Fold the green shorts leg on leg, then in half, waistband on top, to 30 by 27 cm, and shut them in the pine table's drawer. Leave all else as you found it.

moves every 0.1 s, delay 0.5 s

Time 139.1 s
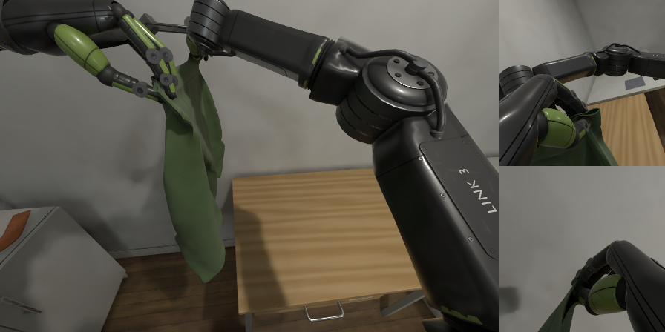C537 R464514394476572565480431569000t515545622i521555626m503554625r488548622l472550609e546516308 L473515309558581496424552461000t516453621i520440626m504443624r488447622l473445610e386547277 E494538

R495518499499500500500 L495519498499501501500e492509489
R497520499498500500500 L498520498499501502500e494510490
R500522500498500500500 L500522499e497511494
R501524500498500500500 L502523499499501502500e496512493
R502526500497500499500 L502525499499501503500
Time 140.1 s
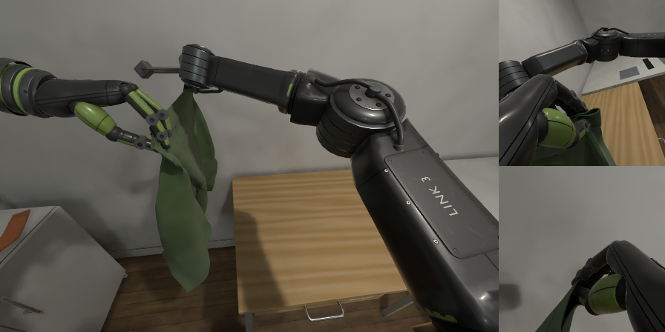C537 R457536395477576560479436574000t515545622i521555626m503554625r488548622l472550609e542525311 L466536310555583493422549461000t516453621i520440626m504443624r488447622l473445610e379559267 E494538

R502533500496499499500 L502533499499502503500
R502533500496499499500 L502534498499502503500
R502534499496500500500 L502534498498501503500e498508492
R502534499496500500500 L501534499498501503500
R502535500496500500500 L501535498499502503500
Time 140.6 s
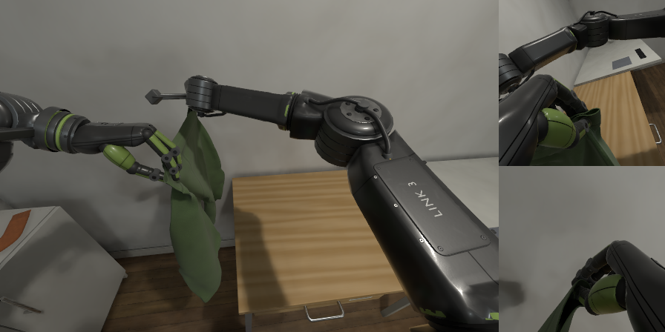C537 R457553395477581555479441578000t515545622i521555626m503554625r488548622l472550609e543531313 L466553310551586490418544462000t516453621i520440626m504443624r488447622l473445610e378565263 E494538

R502534500496500500500 L502535498499502503500
R502534500497500500500 L503535499498502504500
R503534500497500501500 L504534499498502504500
R506535500497500501500 L506535499499502504500
R509536500497500502500 L509536499499502503500
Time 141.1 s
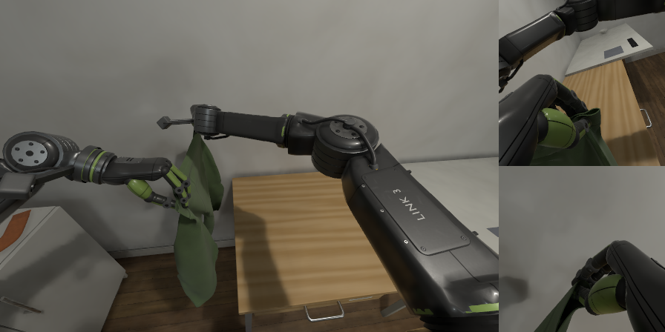C537 R457572395478585548477448582000t515545622i521555626m503554625r488548622l472550609e543540316 L466572310546588486415538463000t516453621i520440626m504443624r488446622l473445610e377571259 E494538

R512536500497499502500 L512537500499502503500
R514536501497499502500 L514536500499502504500e508511508
R516534502497500502500 L516535500499502504500
R517532502497500502500 L517533501499501503500
R518529502498500502500 L518530501499501503500
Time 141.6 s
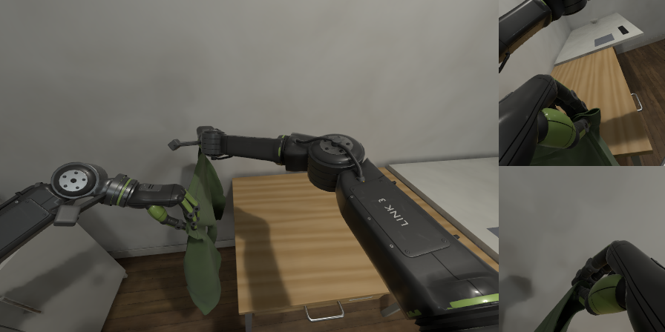C537 R459592395476587543478452585000t514545622i521555626m503554625r488548622l472550609e544550317 L467592310540590482412532466000t516453621i520440626m504443624r488446622l473445610e379578259 E494538

R518527501498500502500 L518527501499502504500
R519524501497500502500 L519524500499502504500
R519520501497500502500 L519521500499502503500
R520517502 L520518501500501502500
R521516502499499501500 L522517501500501502500
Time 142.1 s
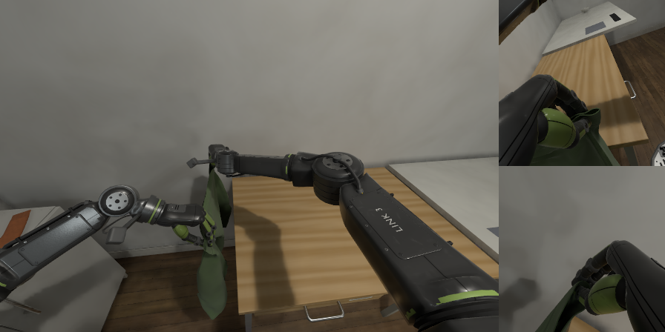C537 R466611396473589538479456587000t514545622i521555626m503554625r488548622l472550609e549560317 L475611311534591478409526468000t516453621i520440626m504443624r488446622l473445610e384585263 E494538

R523515502499499502500 L523515502500501503500
R524513502499500502500 L525514502500501503500
R525512502498500501500 L526513502500501502500
R525510502498500501500 L526511501499501502500
R526509502499500502500 L525510501499501502500e520504516
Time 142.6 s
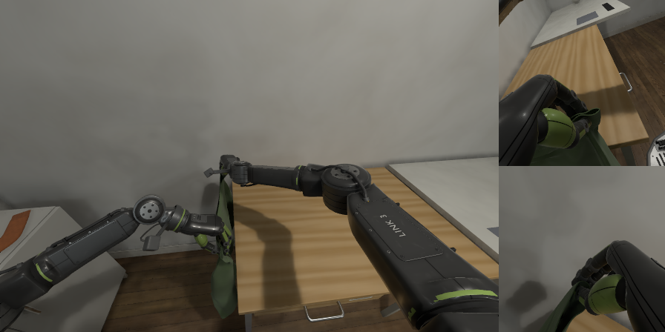C537 R476623397470589534479460589000t514545622i521555626m503554625r488548622l472550609e556567317 L484623312529593476407521471000t516453621i520440626m504443624r488446622l473445610e391591269 E494538

R525508502 L525509502500501502500
R525507502499499501500 L525508502500501502500
R524505502 L525506502500501502500
R523504502499500501500 L524505502
R521503502499500501500 L522504501500501501500
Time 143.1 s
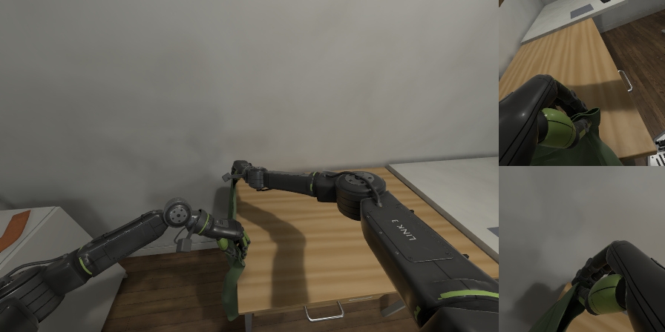C537 R487630398468590531480462590000t515545622i521555626m503554625r488548622l472550609e564570316 L496629313525593474405517472000t516453621i520440626m504443624r488446622l473445610e399595275 E494538

R520502502499500501500 L521503501500501501500
R518501501 L519502501
R512499500 L512500500500500501500
hold
hold
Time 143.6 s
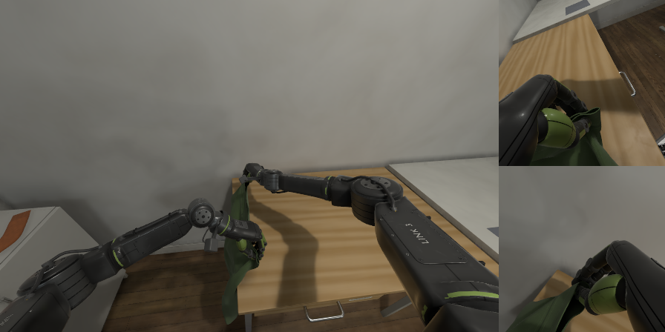C537 R500634399466590529480463591000t515545622i521555626m503553624r488548622l472550609e573572314 L509634314521594473404514475000t516453621i520440626m504443624r488446622l473445610e411598283 E494538

R499498499500500500500
hold
hold
hold
hold
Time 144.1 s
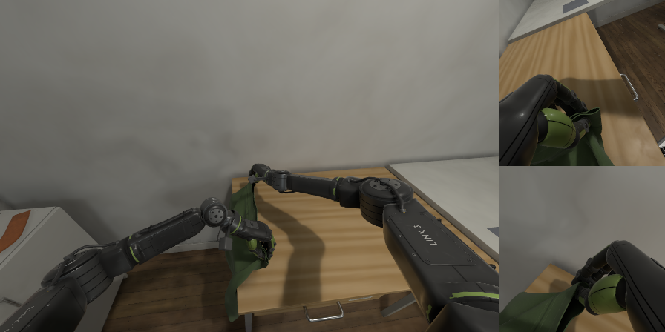C537 R505635399465590528480464591000t515545622i521555626m503553624r488548622l472550609e576572313 L514635315519594473404513475000t516453621i520440626m504443624r488447622l473445610e416598285 E494538

R500498499
hold
hold
hold
hold
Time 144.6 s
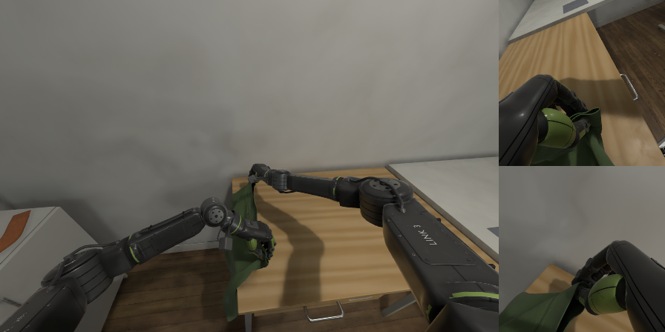C537 R505635400465590528480464591000t515545622i521555626m503553624r488548622l472550609e576572313 L514635315520594473404513475000t516453621i520440626m504443624r488447622l473445610e416598285 E494538

hold
hold
hold
hold
hold
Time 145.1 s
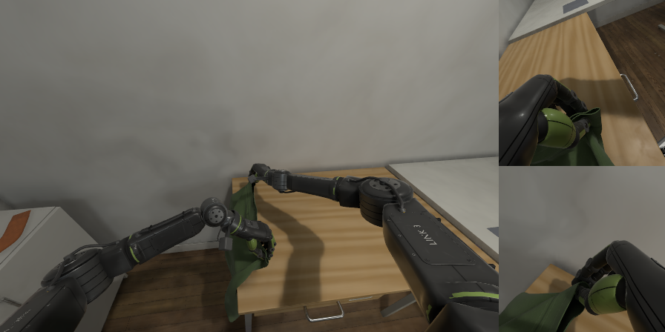C537 R505635400465590528480464591000t515545622i521555626m503553624r488548622l472550609e576572313 L514635315520594473404513475000t516453621i520440626m504443624r488447622l473445610e416598285 E494538

hold
hold
hold
hold
hold
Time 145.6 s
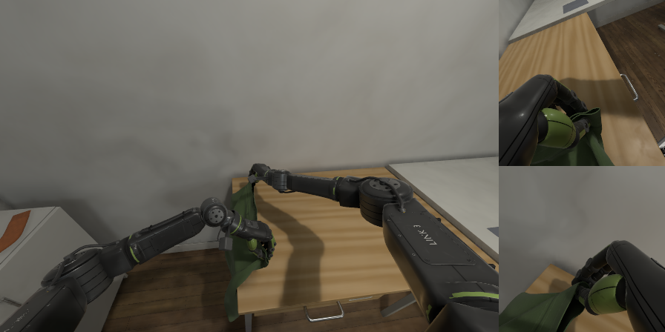C537 R505635400465590528480464591000t515545622i521555626m503553624r488548622l472550609e576572313 L514635315520594473404513475000t516453621i520440626m504443624r488447622l473445610e416598285 E494538

hold
hold
hold
hold
hold
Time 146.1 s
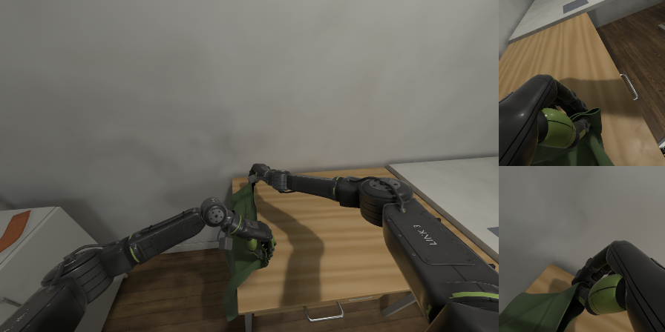C537 R505635400465590528480464591000t515545622i521555626m503553624r488548622l472550609e576572313 L514635315520594473404513475000t516453621i520440626m504443624r488447622l473445610e416598285 E494538

hold
hold
hold
hold
hold
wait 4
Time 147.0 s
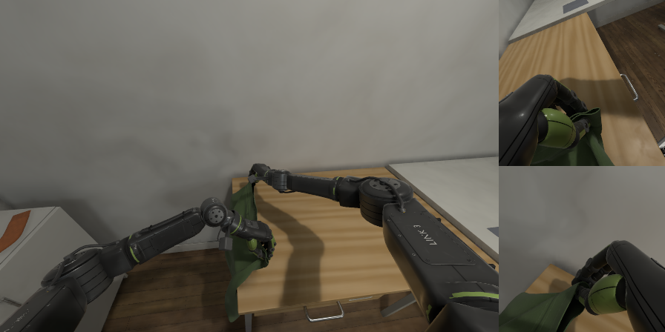C537 R505635400465590528480464591000t515545622i521555626m503553624r488548622l472550609e576572313 L514635315520594473404513475000t516453621i520440626m504443624r488447622l473445610e416598285 E494538

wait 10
B500498500
B500494500
B501487500
B501478500
B501471500
B501465500
B502459500
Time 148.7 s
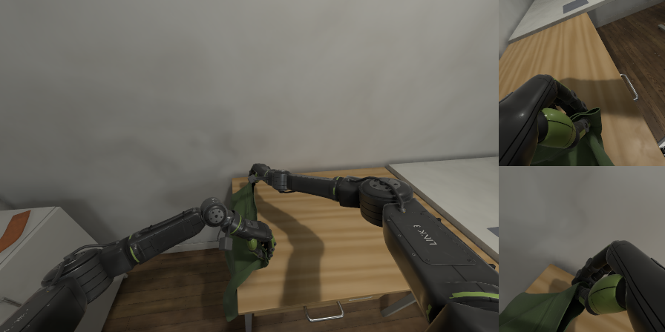C537 R505635400466590528480464591000t515545622i521555626m503553624r488548622l472550609e577572313 L514635315520594473404513475000t516453621i520440626m504443624r488447622l473445610e417598285 E494538

B502453501
B502448501
B503443500
B503440500
B503438500
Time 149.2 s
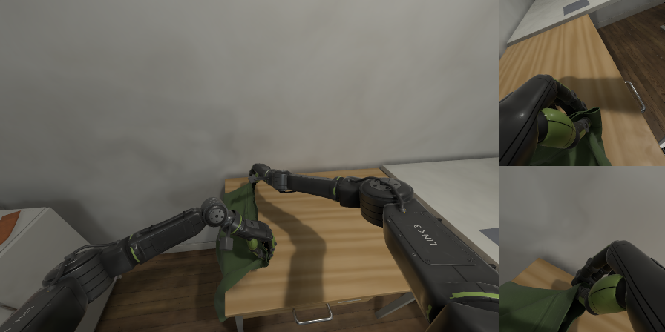C537 R506635400465590528480464591000t515545622i521555626m503553624r488548622l472550609e580572313 L514635315520594473404513475000t516453621i520440626m504443624r488447622l473445610e419598286 E494538

B503436500
B503435500
B503435501
B503435501
B502437500
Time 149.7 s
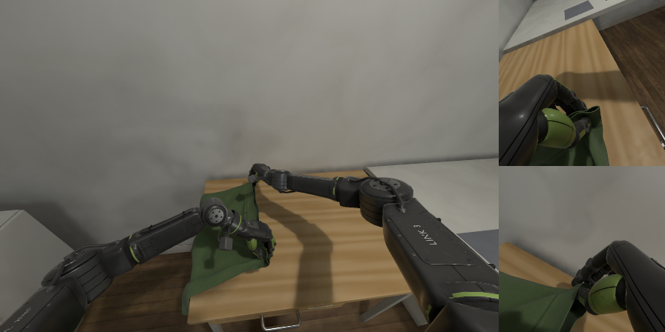C537 R505635400465590528480464591000t515545622i521555626m503553624r488548622l472550609e580572314 L514635315520594473404513475000t516453621i520440626m504443624r488447622l473445610e419598286 E494538

B502439500
B503443500
B503447501
B502452500
B501457500
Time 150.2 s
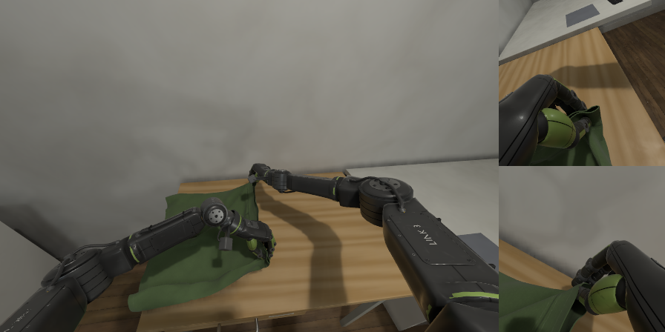C537 R505635400465590528480464591000t515545622i521555626m503553624r488548622l472550609e580572313 L514635315520594473404513475000t516453621i520440626m504443624r488447622l473445610e419598286 E494538

B501463500
B502469501
B501476500
B501483500
B500491500
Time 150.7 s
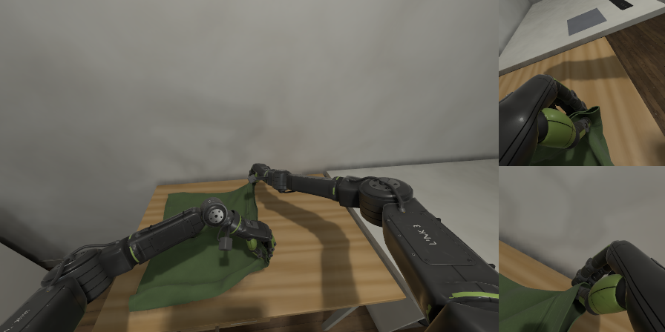C538 R505635399465590528480464591000t515545622i521555626m503553624r488548622l472550609e578572313 L513635315519594473404513475000t516453621i520440626m504443624r488447622l473445610e417598285 E494538

hold
hold
hold
hold
hold
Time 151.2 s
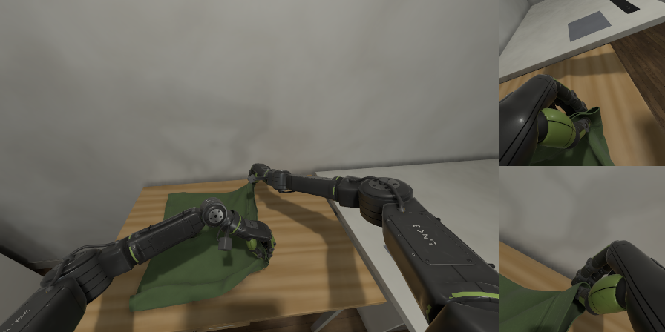C537 R505635400465589528480464591000t515545622i521555626m503553624r488548622l472550609e575572313 L513635315519594473404513475000t516453621i520440626m504443624r488447622l473445610e415598285 E494538

hold
hold
hold
hold
R503501499 L504503499500501502500
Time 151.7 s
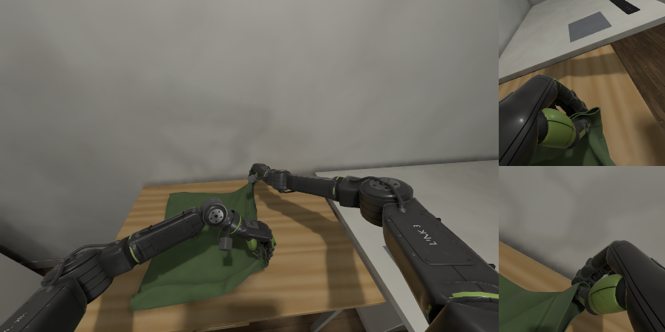C537 R505635400465590528480464591000t515545622i521555626m503553624r488548622l472550609e577572313 L514635315520594473404513475000t516453621i520440626m504443624r488447622l473445610e416598285 E494538

R507504499499500501500 L509507499500501504500
R510507500498500502500e502509497 L512509499500501505500
R511509501e501511497 L513511500500502506500
R511511501499499502500e500508498 L515513499500502507500
R511510500498499502500e499505500 L515513499500502507500
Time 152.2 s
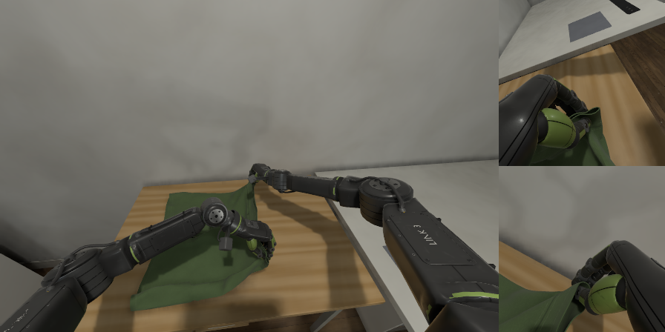C537 R505635400465590528480464591000t515545622i521555626m503553624r488548622l472550609e576572313 L514635315520594473404513475000t516453621i520440626m504443624r488447622l473445610e416598285 E494538

R513511500498500502500e499503499 L516513499501503508500
R514512501498500502500e497502500 L516514500501503508500
R515514501498500502500 L516515500500503509500
R514514500497500502500 L515515499500503509500
R514513500497499503500 L515514499501503509500
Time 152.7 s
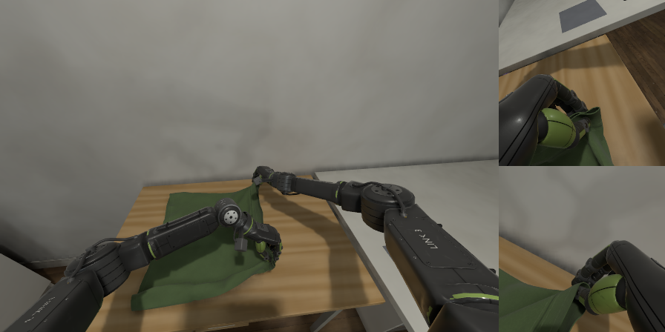C537 R510640400462589525481466592000t515545622i521555626m503553624r488548622l472550609e578576311 L520642315508596472402502478000t516453621i520440626m504443624r488447622l473445610e427598290 E494538

R513512501497499503500 L514514500501502510500e531491507
R512513501497499503500 L512512500500502510500e531489507
R512512501497499503500 L511511499500502509500
R511511500497499503500 L510510499501502508500
R510509500497500503500 L509509499501502508500
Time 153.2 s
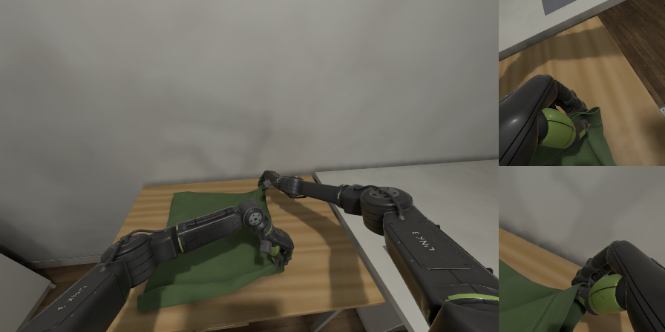C537 R518648401459589520482470594000t515545622i521555626m503553624r488548622l472550609e577577311 L528650315491595472402486484000t516453621i520440626m504443624r488447622l473445610e442596294 E494538

R509508499497500503500 L507507499500502506500
R507506499497499502500 L505506499500501505500
hold
hold
hold
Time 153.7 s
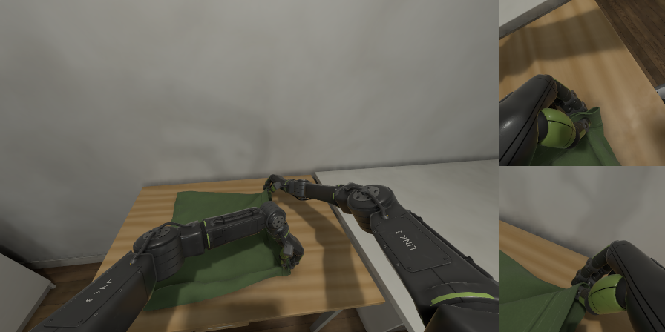C537 R525655402453587514481474595000t515545622i521555626m503553624r488548622l472550609e571579312 L534657316473593473406469487000t516453621i520440626m504443624r488447622l473445610e457592296 E494538

R500498498 L500499498
hold
hold
hold
Rt504522489i499483493m501494497r500501500l500501500 Lt502481491i500519493
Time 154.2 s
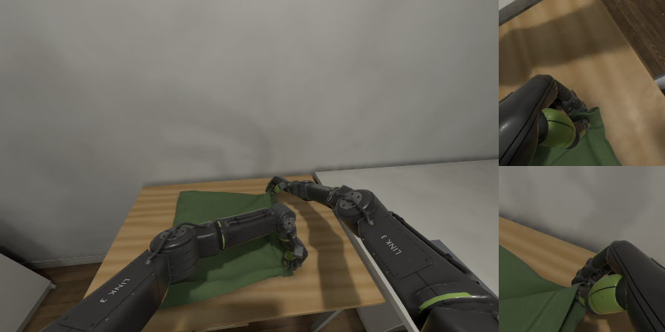C537 R527658402450586511481477596000t515545622i521555626m503553624r488548622l472550609e567581312 L535659316467591473408463488000t516453621i520440626m504443624r488447622l473445610e462592295 E494538

R500498497t502511496i499490496m501498499r499505500l500504500 L499498499t500492497i500512496m500502499r499498500l499497500
Rt500496501i499500499m501503501r499509500l500507500 L499497499t499507502i500504498m500499500r500494500l500495500
Rt499489502i498505500m500507501r500510500l499510500 L500497499t498515503i500498499m500495501r500493500l500492500
R500498497t500486502i499506499m500508500r500508500l500506500 Lt498517503i500497499m500494501r500493500
R500498496t500487501i499506499m500507500r500506500l500507500 L499498499t499515502i500494500m500494501r500494500l500494500
Rt500493501i500505500r500505500l501506500 L499497499t500507501m500496500r500495500l500495500
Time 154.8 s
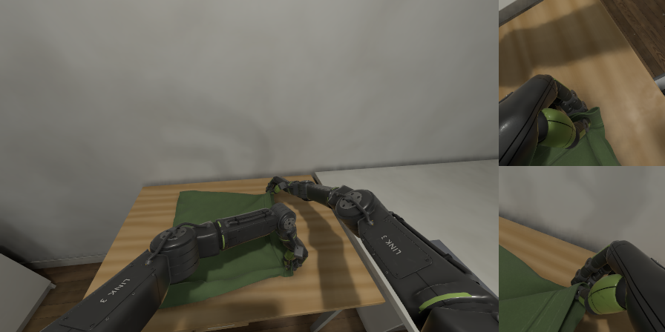C537 R527658402450586511481477596000t516545622i523555626m504553624r488550622l472551609e567581312 L536659316468591473408464488000t517453621i521440627m504443624r488447622l473445610e462592295 E494538

Rt500496500i500505500m500504500r500506500l500507500 Lt500504500i500495500m500496500r500494500l500494500
R499497497m500503500l500505500 Lt500502500m500497500
R500497497t500498500i500503500m500503500r500504500l500504500 L500497499t500503500i500496500m500496500r500495500l500495500
R506496497501501499500t500498500m500502500 L505496500501500498500r500497500
R511496497502501497500t500497500i500503500m500503500r500502500l500503500 L509495500501499495500t500503500i500497500m500496500r500497500l500496500
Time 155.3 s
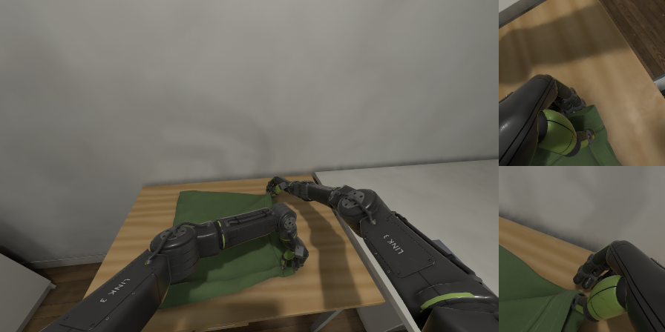C537 R527658402450586511481477596017t515530624i521562625m504562625r487562622l472563609e568581312 L536658316468591473408464488021t515472625i521436625m504436626r488437622l473435610e462592295 E494538

R514494498503501497500i500502500l500502500 L511495500502499494500
R513494498503500497500t500497500i500503500m500503500r500502500l500502500 L512495500502499494500t500504500i500497500m500497500r500497500l500497500
R513495498503500497500 L512495500501499494500
R513494498503501496500t500497500i500503500m500503500r500503500l500503500 L510494500501498494500i500497500m500498500r500498500
R511489497502501495500 L508489500502497493500
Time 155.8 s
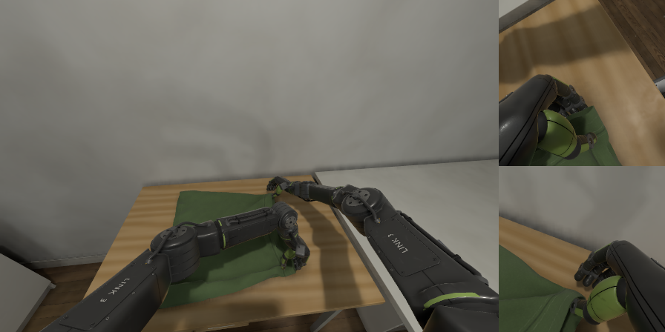C537 R530657402452587513482476595025t515527624i521567625m504567625r487568622l473569609e572579312 L538657316471592474406467488029t515475625i521431625m504431625r488430622l473428610e463592295 E494538

R508483496501501494500t500497500i500503500m500503500r500503500l500504500 L504483499502496492500t500502500r500499500l500499500
R506480494501501494500 L502480499503495491500m500499500r500499500
R505479494501501494500t500496500i500503500m500503500r500503500l500503500 L502480499503495490500i500499500m500499500r500498500l500498500e482499503
R506479495501501494500t500497500 L503481499502495490500e483495505
R506481495501501494500 L503482499501495492500e486491506
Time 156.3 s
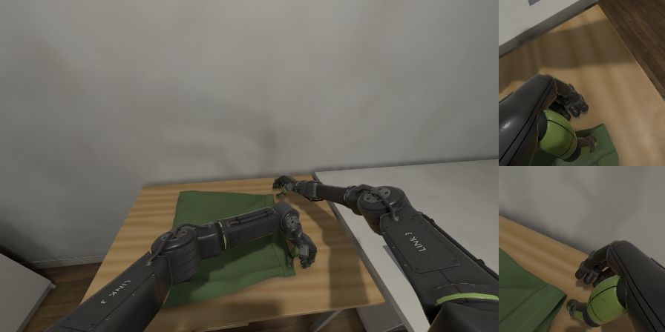C537 R537655402457589517481473594032t515524624i521570625m504570625r487570622l473572609e578577311 L544655317481595475404477485036t515479625i521428625m504427626r488427622l473425610e463592295 E494538

R504489495 L501489499501497495500e492494504
hold
L499499499
R498499499
hold
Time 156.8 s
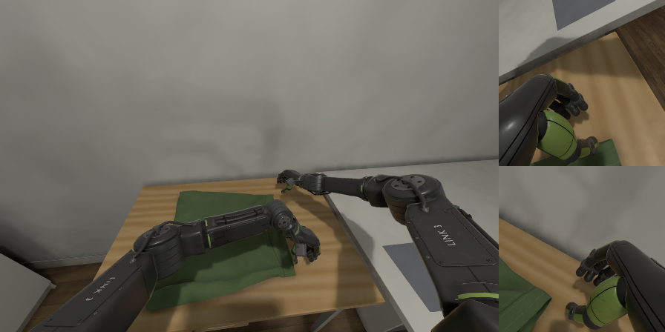C537 R542645400469593520480473594040t515519624i521574625m504574625r487574622l473577609e589566310 L548645317500598479403495474039t514480625i521426625m504426626r487425622l473423610e452591297 E494538

hold
R498498498
R497498499
R497499499
hold
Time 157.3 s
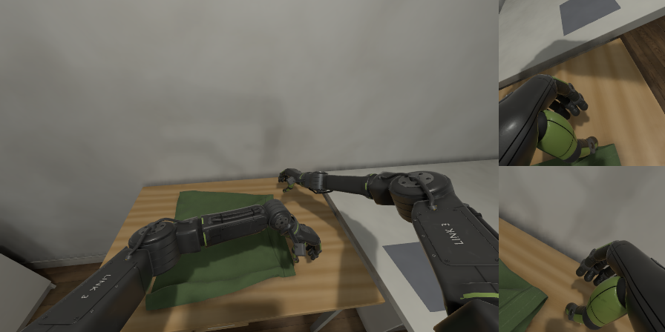C537 R542644400470593520480473594040t515519624i521574625m504574625r487574622l473577609e589565309 L548644317502598479404497474039t514480625i521426625m504426626r487425622l473423610e451591298 E494538

R499499498
hold
L498498498
R499497498500501499500 L491494498501498500500
R499496498r500501500 L481490499501496500500t501501500i500499500m500499500
R498495498500501499500 L474487500501495500500
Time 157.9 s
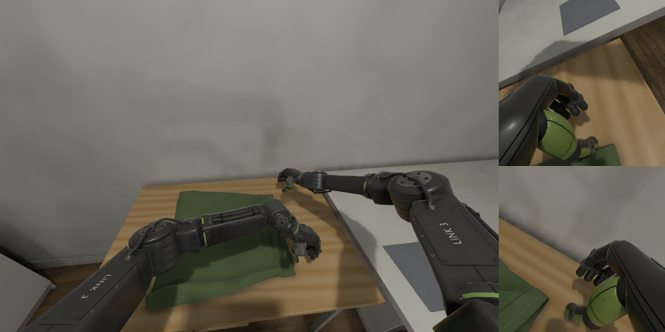C537 R541644400470593520480473594040t515519624i521574625m504574625r487574622l473577609e589565310 L548644317502598479404497474039t514480625i521426625m504426626r487425622l473423610e451590298 E494538

R498496498i500501500m500501500l500501500 L472485499501494500500r500499500l499499500
R499495498499501499500 L469483499501494500500t500501500
R499495497499501498500t500499500 L467483499501493500500i500499500m500499500
R498494497 L464482499502493500500
R499495497500501499500r500501500l500501500 L462482498502493500500t500501500r500499500l500499500
R500495498500502499500 L459482499501492500500e462489492
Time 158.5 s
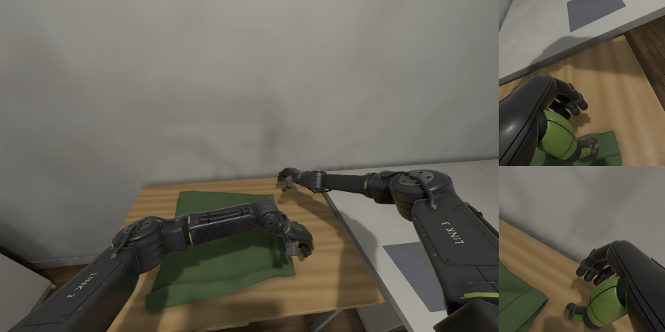C537 R541643400471594520481474595040t515519624i521574625m504575625r487575622l473577609e589564310 L538639318504598481406497467041t515481625i521425625m504425626r487425622l473423610e440589298 E494538

R498494498499501498500i500501500m500501500e498497501 L457483499501491500500t500501500i500499500m500499500e461488490
R498493498499501498500e499496500 L455486499502491500500t500501500
R498493497500501498500t501499500e498496502 L453489498502491501500t500501500r500499500l500499500
R499493498500502498500e496494503 L451492498501491501500
R499494497r500501500l500501500e497494502 L450495498501491501500t500501500m500499500
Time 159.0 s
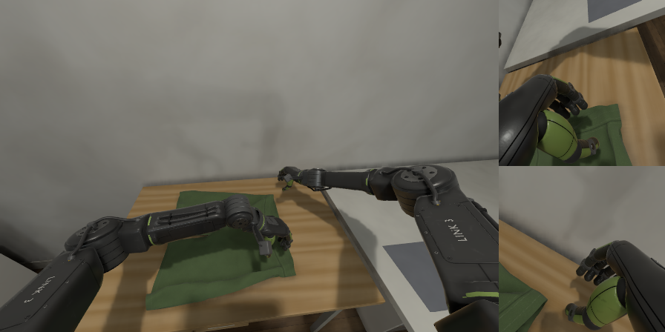C537 R541641399474594520483475595042t514518624i521575625m504575625r487576622l473578609e589561310 L519630318507599485411499454043t515482625i521424625m504424626r487423622l472422610e420585295 E494538

R498493497499502499500t500499500e499495500 L449496498501491502500
R499492498499502498500i500501500m500501500l500501500e498495501 L448496498501491502500t500501500i500499500l500499499
R499493498499501498500 L448497498501491502500
R499494497499501498500t500499500r500501500l500501500 L447497497501491502500t500501500r500499500l500499500
R499493497499502498500 L447497497501491502500
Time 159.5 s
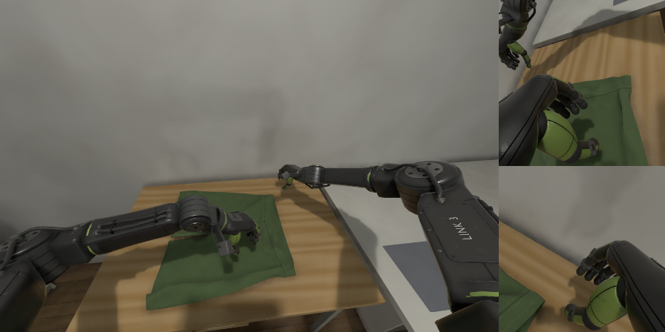C537 R541638399477595519484477596044t515518624i521576625m504576625r487576622l473578609e590558310 L494625318508599489421500439044t515483625i521423625m504423626r487423622l472421610e398580284 E494538

R499493497500502498500t500499500i500501500m500501500 L447498497501491502500m500499500
R499494498500501498500e499498500 L448498497501491502500
R500494498499501498500t500499500r500501500l500501500e499498501 L449498497501491502500t500501500i500499500
R500494498499502499500 L450498497501491502500
R499494498499502499500t500499500i500501500 L451499497501492502500
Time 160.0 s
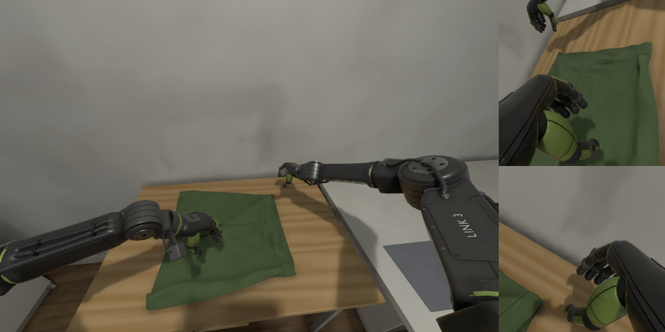C537 R541635399481596518486479597045t515517624i521577625m504577625r487577622l473580609e590556310 L469623318507600493431500428046t515484625i521423625m504423626r487422622l472420609e383575269 E494538

R500493498 L453498497501492502500
R499494498500501498500m500501500 L454498497501492502500r500499500l500499500
R500495498 L456498497501493502500
R499494498499501499500 L458499497501493502500
R501495499499501499500 L461499497501493502500
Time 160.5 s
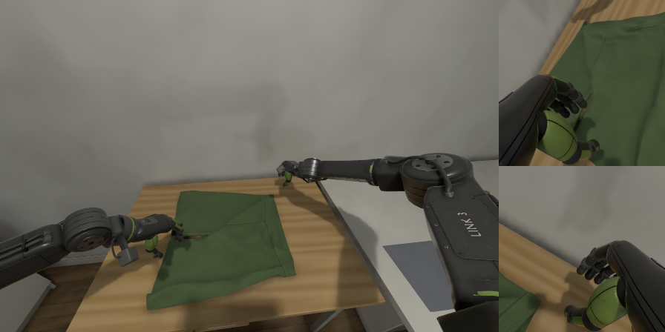C537 R541632398484597518489480597047t515516624i521578625m504578625r487578622l473581609e590554310 L438623317505600496445499416048t515485625i521422625m504422626r487422622l472420609e370565244 E494538

R500495499500501499500t500499500i500501500r501501500l500501500 L463499497501494501500t500501500i500499500m500499500
R500495498500501499500 L466499497500494501500
R500495498500501499500r500501500 L469498498500494501500
R501496498499501499500 L473498498501495501500
L476499498501496502500
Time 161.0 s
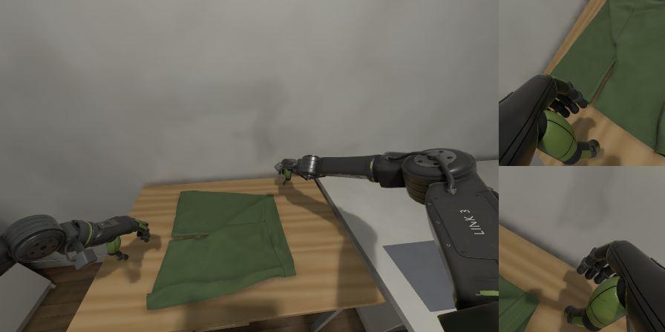C537 R541629398487598517490482598048t515515624i521578625m504579625r487579622l473581609e590552311 L417623316502600499456500410048t515485625i521422625m504422626r487421622l472419609e368560231 E494538

R501498499 L485499498
hold
hold
L502499499500500500500
hold
